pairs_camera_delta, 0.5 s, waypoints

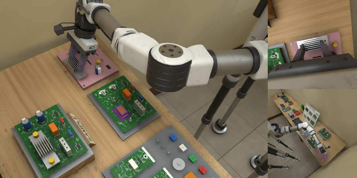R -203 -93 958, -33 72 61, -60 -66 44, 50. Base. Camera 758, 7 -59 -80

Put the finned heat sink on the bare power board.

position x=+17 y=-9 z=-39 grip=-13 | base forward=+0 left=+0 turn_left=+0.0
